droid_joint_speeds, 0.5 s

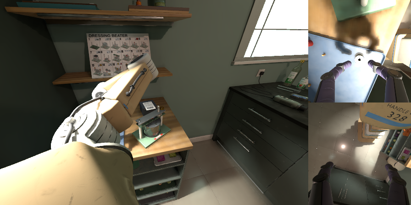R joints 169 19 -118 104 -84 71 68, 256 -202 425, 0 0 -100, 0 100 0, 126, tips 0 -74 146, 0 74 147. L joints 110 36 103 126 61 -1 -159, 84 558 52, 1 -1 -100, 1 -100 1, 41, tips 0 29 146, 0 -28 147. Torso joints 535. Base. Head 61 31. Camera 61 81 568, 42 75 -52, 87 -49 0

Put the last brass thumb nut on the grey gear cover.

[0.00, 0.00, 0.00, 0.00, 0.00, 0.00, 0.00, 0.00, 0.000, 0.000, 0.000, 0.000, 0.000, 0.000, -0.05, 0.04, 0.08, -0.03, -0.02, -0.05, 0.00, 0.68, 0.000, 0.000, 0.000, 0.000, 0.000, 0.000, 0.000, 0.000, 0.000, 0.000, 0.00, 0.00]
